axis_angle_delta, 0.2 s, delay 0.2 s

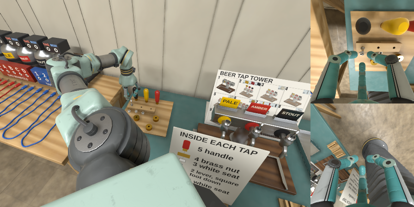R 395 -258 371, 0 0 -100, -99 14 0, 24, tips 0 -20 147, 17 10 147, -17 10 146. L 179 722 110, 0 -1 -100, 99 -12 0, 28, tips 0 22 147, 19 -11 147, -19 -11 147. Base. Head 67 44. Camera 56 77 670, 28 66 -70, 92 -40 0

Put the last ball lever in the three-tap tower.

right position: 0.0 0.0 0.0; gripper: 2.3; thumb: 0.0 0.0 0.0; index: -0.1 0.0 0.0; middle: 0.0 0.0 0.0
left position: 0.0 -0.1 -1.5; gripper: 2.7; thumb: 0.0 -0.2 0.0; index: -0.2 0.1 0.0; middle: 0.2 0.1 0.0
base: 0.0 0.0 0.0
head: -0.1 0.0
